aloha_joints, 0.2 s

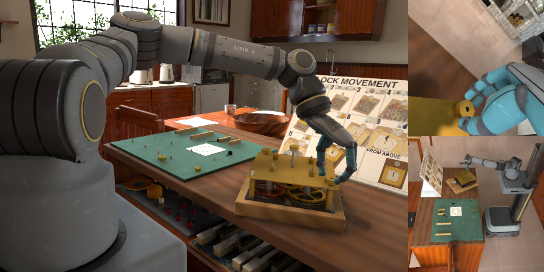R joints -45 70 -78 88 36 64 69, 514 -116 109, -2 3 -100, -13 -99 -3, 22, tips 10 21 104, 21 55 106, 5 55 106. Torso joints 593. Base. Camera -28 -344 323, 65 71 -26, 74 -67 1
[-0.789, 1.226, -1.358, 1.536, 0.620, 1.119, 1.209, 0.27, 0.010, 0.021, 0.104, 0.021, 0.055, 0.106, 0.005, 0.055, 0.106, 0.593, 0.000, 0.000, 0.000]

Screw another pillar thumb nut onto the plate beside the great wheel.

[-0.884, 1.034, -1.302, 1.772, 0.606, 0.738, 0.762, 0.38, 0.011, 0.016, 0.104, 0.020, 0.061, 0.106, 0.005, 0.061, 0.105, 0.593, 0.000, 0.000, 0.000]
